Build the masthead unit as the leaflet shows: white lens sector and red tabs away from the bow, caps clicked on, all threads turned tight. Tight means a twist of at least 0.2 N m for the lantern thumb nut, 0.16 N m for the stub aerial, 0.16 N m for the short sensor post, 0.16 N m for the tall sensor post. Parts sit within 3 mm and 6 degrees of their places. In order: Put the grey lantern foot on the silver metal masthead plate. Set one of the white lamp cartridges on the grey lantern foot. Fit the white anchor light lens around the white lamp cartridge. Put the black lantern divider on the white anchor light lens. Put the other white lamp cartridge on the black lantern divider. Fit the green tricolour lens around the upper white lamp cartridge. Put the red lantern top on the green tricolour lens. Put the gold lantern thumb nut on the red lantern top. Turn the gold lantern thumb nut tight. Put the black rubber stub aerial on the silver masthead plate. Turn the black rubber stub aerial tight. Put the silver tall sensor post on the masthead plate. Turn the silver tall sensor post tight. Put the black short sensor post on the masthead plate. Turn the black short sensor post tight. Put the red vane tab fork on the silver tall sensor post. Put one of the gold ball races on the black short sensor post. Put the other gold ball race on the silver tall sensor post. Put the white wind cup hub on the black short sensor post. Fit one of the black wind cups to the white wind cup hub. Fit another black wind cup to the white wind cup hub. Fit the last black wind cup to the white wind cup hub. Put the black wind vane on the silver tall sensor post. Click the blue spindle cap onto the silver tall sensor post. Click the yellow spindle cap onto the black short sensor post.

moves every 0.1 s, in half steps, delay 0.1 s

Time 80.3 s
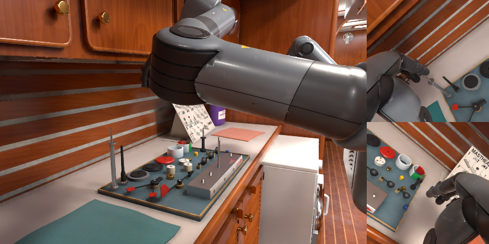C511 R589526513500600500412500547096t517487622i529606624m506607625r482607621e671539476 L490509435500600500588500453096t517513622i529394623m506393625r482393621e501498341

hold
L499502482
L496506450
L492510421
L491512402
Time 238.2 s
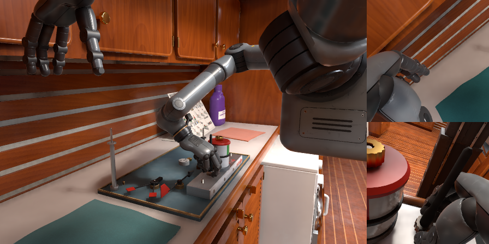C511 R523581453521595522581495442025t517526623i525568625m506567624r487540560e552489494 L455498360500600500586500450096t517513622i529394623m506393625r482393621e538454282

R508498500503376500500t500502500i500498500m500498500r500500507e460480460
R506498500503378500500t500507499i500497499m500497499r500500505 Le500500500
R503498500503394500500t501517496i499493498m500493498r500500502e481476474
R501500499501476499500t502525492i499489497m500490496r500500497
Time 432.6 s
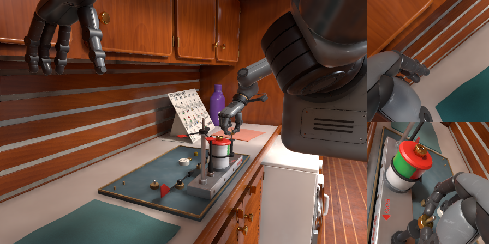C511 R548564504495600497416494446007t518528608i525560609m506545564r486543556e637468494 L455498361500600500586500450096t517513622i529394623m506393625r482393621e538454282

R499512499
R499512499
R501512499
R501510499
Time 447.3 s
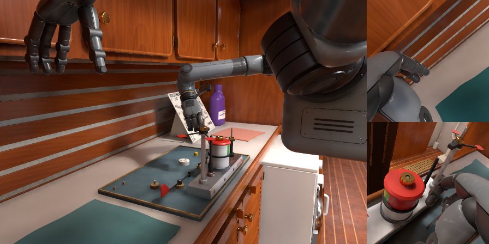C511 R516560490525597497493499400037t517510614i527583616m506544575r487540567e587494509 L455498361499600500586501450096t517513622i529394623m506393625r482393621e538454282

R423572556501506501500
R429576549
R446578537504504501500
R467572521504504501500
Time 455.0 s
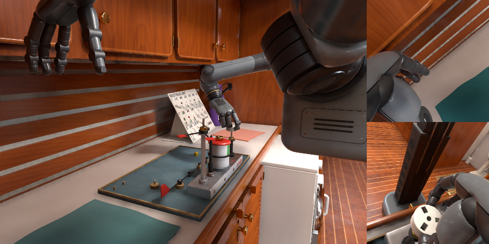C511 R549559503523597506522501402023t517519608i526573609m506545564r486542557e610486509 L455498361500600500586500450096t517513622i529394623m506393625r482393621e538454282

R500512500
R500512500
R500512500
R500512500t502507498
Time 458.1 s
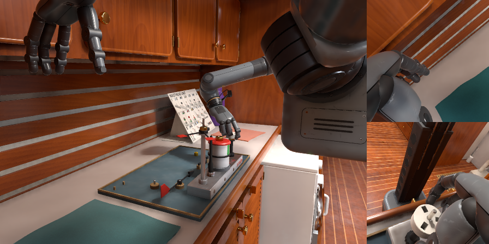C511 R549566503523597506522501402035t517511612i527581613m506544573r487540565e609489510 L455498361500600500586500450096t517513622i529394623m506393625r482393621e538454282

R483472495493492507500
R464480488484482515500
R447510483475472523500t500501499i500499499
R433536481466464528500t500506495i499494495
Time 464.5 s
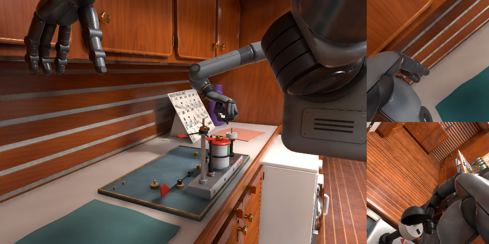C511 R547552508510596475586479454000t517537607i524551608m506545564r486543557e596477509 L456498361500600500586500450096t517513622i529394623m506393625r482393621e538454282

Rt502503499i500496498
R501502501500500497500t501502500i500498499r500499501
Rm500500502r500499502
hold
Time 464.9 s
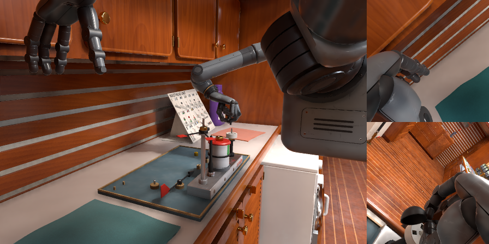C511 R549553509511596475588479458000t517537607i524551609m506545564r486543557e597477509 L455498361500600500586500450096t517513622i529394623m506393625r482393621e538454282

R500502500501500501500m500500502r500499502
R503512500506500503500
R504524498510500504500
R504530498507500504500
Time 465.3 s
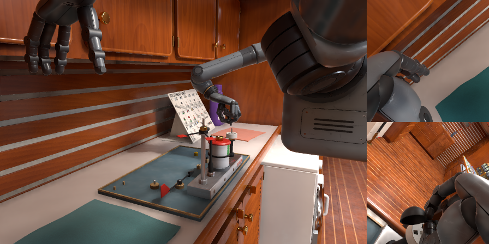C511 R549554509510597477588480458000t517537608i524552609m506544566r487541559e598477509 L455498361500600500586500450096t517513622i529394623m506393625r482393621e538454282

R503528500
R501518501
R499508501
R500504500
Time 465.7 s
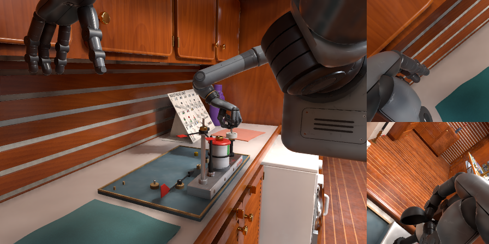C511 R550559509509598480589483457000t517537608i524552609m506545566r487541560e598479509 L455498361500600500586500450096t517513622i529394623m506393625r482393621e538454282

R500506500
R500506500
R500504500
hold
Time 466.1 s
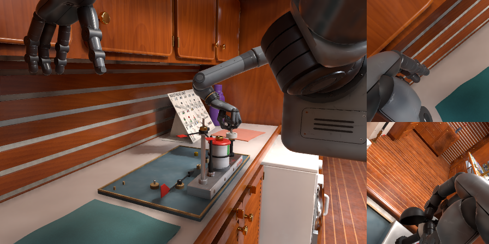C511 R550561509509598480589483457000t517537608i524552609m506545566r487541560e598479509 L455498361500600500586500450096t517513622i529394623m506393625r482393621e538454282

R500502500
hold
hold
R501496499
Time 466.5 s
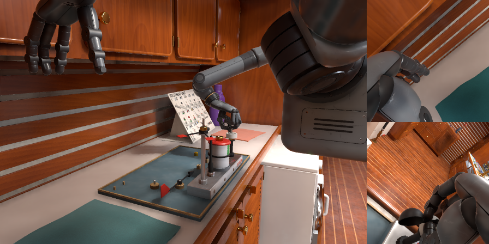C511 R550561509509598480589483457000t517537608i524552609m506545566r487541560e598479509 L455498361500600500586500450096t517513622i529394623m506393625r482393621e538454282

R500490500
hold
R501496501503500500500
R501500501
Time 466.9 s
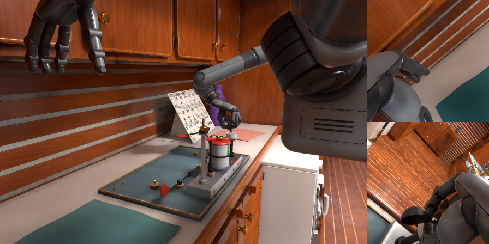C511 R550560509509598480589483457000t517537608i524552609m506545566r487541560e598479509 L455498361500600500586500450096t517513622i529394623m506393625r482393621e538454282

R500502500
R500504500
R500504500
R500506500
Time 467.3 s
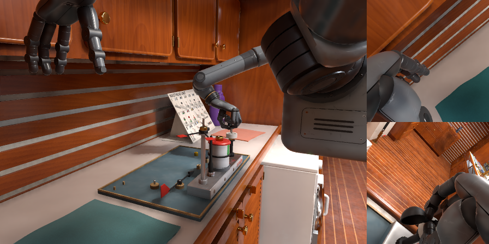C511 R550560510509598481589484457000t517537608i524552609m506545566r487541560e598479509 L455498361500600500586500450096t517513622i529394623m506393625r482393621e538454282

R500506500
hold
hold
hold
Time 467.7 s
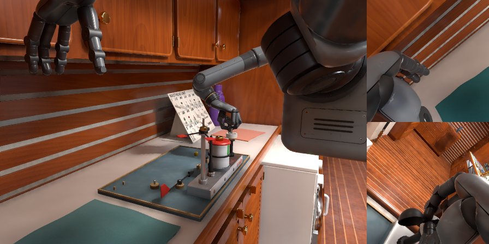C511 R550561510509598481589484457000t517537608i524552609m506545566r487541560e598479509 L455498361500600500586500450096t517513622i529394623m506393625r482393621e538454282

R499482499
R499466499e506484497
R499460499e507478496
R500466497t502503498i500498499m500500501
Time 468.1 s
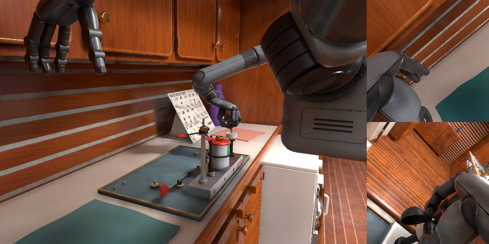C511 R550558510509598481589484457000t517537608i524552609m506545566r487541560e598478509 L455498361500600500586500450096t517513622i529394623m506393625r482393621e538454282

R499478499
R499492499
hold
hold
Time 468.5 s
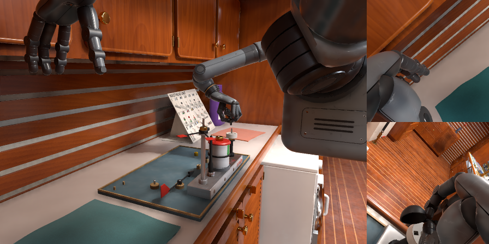C511 R550553509509598481589484457000t518537607i524552609m506545567r487541560e599476508 L455498361500600500586500450096t517513622i529394623m506393625r482393621e538454282

R501518501503496500500
R501532501
R500532500503496500500
R500524500503496500500
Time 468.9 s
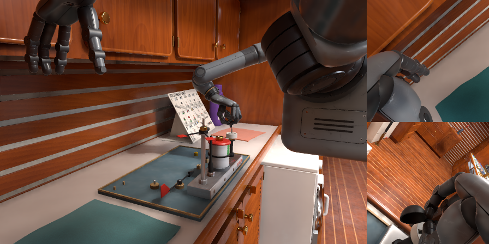C511 R550556509509598482589484458000t518537607i524552609m506545567r487541560e598477509 L455498361500600500586500450096t517513622i529394623m506393625r482393621e538454282

R501516501
R500508500
R500504500
R500504500
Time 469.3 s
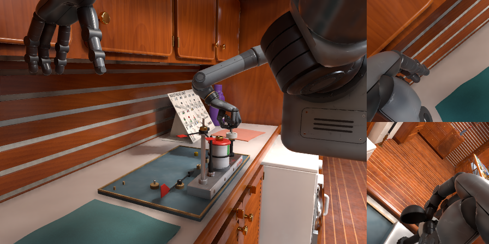C511 R550560510510598484590484460000t518537607i524552609m506545567r487541560e597478509 L455498361500600500586500450096t517513622i529394623m506393625r482393621e538454282

R500506500
R500506500
hold
hold
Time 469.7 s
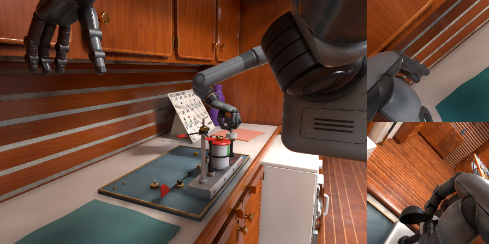C511 R550561510510598484590484460000t518537607i524552609m506545567r487541560e597479509 L455498361500600500586500450096t517513622i529394623m506393625r482393621e538454282

hold
R500502500
R500504500
hold
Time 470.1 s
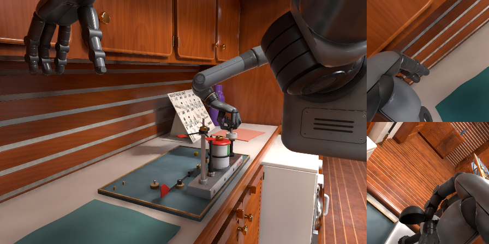C511 R550561510510598484590484460000t518537607i524552609m506545567r487541560e597479509 L455498361500600500586500450096t517513622i529394623m506393625r482393621e538454282

hold
hold
R501502499503500500500
R500504497510500501500
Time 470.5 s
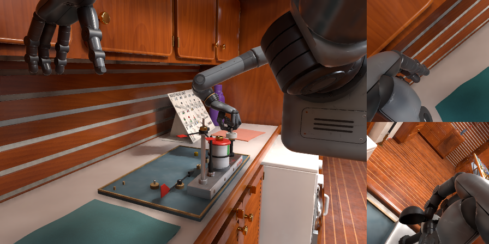C511 R550562510510598484590484460000t518537607i524552609m506545567r487541560e597479509 L455498361500600500586500450096t517513622i529394623m506393625r482393621e538454282

R500506497511500500500
R500508500
R500508500
R500506500
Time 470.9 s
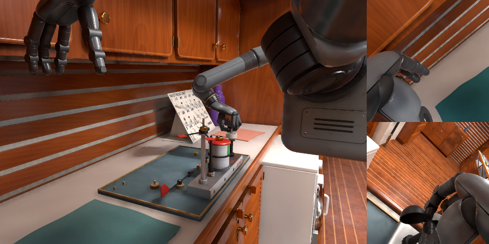C511 R550563509510599489590487459000t518537607i524552609m506545567r487541560e597479509 L455498361500600500586500450096t517513622i529394623m506393625r482393621e538454282

R500504500
hold
hold
hold
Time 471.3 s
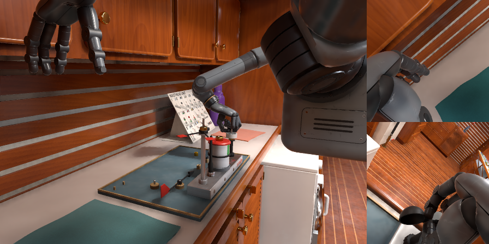C511 R550564509510599489590486459000t518537607i524552609m506545567r487541560e597479509 L455498361500600500586500450096t517513622i529394623m506393625r482393621e538454282

Rt500501499i500499499
Rt499500500i500499500
Rt500499500i500501500
Rt500498500i500502500
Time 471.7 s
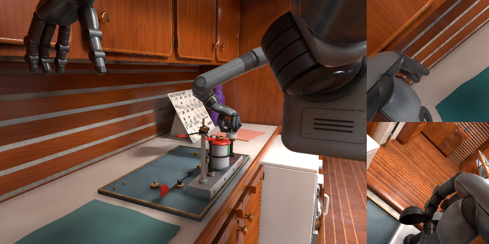C511 R550564509510599489590486459000t517536607i524552609m506545567r487541560e597479509 L455498361500600500586500450096t517513622i529394623m506393625r482393621e538454282

Rt501498500i500503500
Rt500497500i500503500
Rt500495500i500508500m500500503r500499503
Rt500497500m500499505r500499505
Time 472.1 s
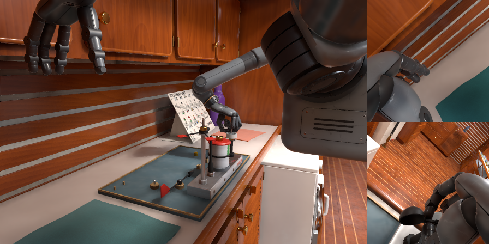C511 R550564509510599489590487459000t517534607i525555609m506545567r487541560e597479509 L455498361500600500586500450096t517513622i529394623m506393625r482393621e538454282

Rm500500505r500499505
Rm500500504r500500504
hold
Rm500500502
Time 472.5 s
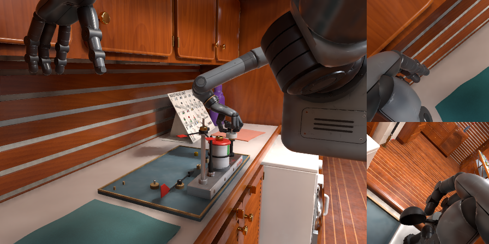C511 R550564509510599489590486459006t517531607i525562609m506544573r487540566e597479509 L455498361500600500586500450096t517513622i529394623m506393625r482393621e538454282

R500486500t500499500i500501500
R500460500
R477456501500508500500i500501500
R441478499494522500500
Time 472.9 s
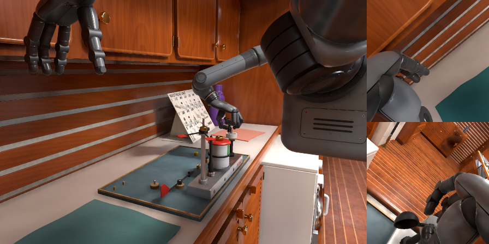C511 R549559510510599489590487458007t517530607i525563609m506544575r487540566e598478509 L455498361500600500586500450096t517513622i529394623m506393625r482393621e538454282

R412514500490534499500e421522497
R402542502489538500500e408536493
R412564503490540502500e418552491
R438584502489540503500e439560489
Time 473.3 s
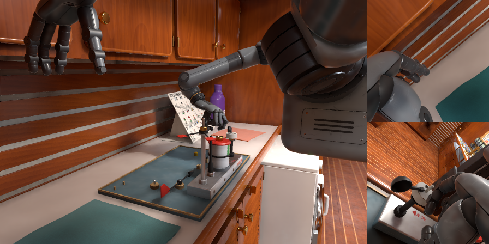C511 R531563509506598481577483438007t517530607i525563609m506544575r487540566e584482508 L455498361500600500586500450096t517513622i529394623m506393625r482393621e538455282

R467586500490534505500
R489576500493528504500
R499554501496520504500
R500526503
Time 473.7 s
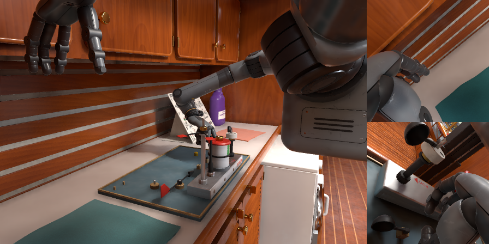C511 R524580509500596473561479423007t517530607i525563609m506544575r487540566e574495506 L455498361499600500586501450096t517513622i529394623m506393625r482393621e538454282

R499506501
hold
hold
R511514502500502500500
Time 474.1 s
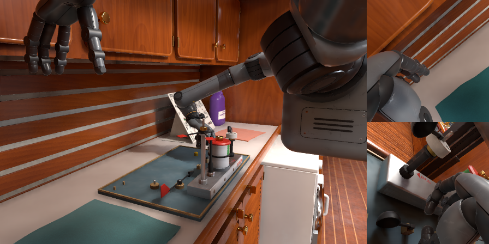C511 R524581509498596473559479422007t517530607i525563609m506544575r487540566e574497506 L455498361500600500586500450096t517513622i529394623m506393625r482393621e538454282

R520528505
R519538504499504499500
R507540501t500503500i500497500e489520495
R501536499t500505500i500495500
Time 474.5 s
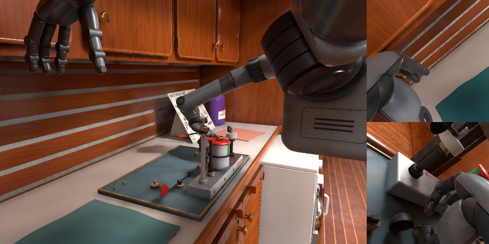C511 R527587510498596472557478421007t517530607i525563609m506544575r487540566e575499506 L455498361500600500586500450096t517513622i529394623m506393625r482393621e538454282

R497524500500502500500
R500512500i500495500
Rt500502500i500495500
Rt500502500i500495500
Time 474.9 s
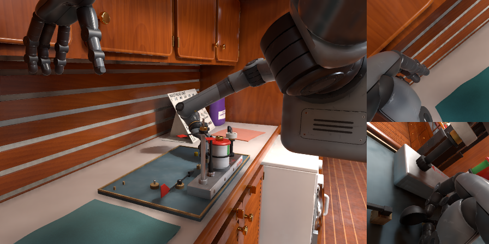C511 R526592510498596472556478420000t517535607i525557609m506544575r487540566e573502505 L455498361500600500586500450096t517513622i529394623m506393625r482393621e538455282

Rt500503500i500495500
Rt500504500i500496500
Rt500500499i500499499
Rt501502498i500497497m500500498r500500498
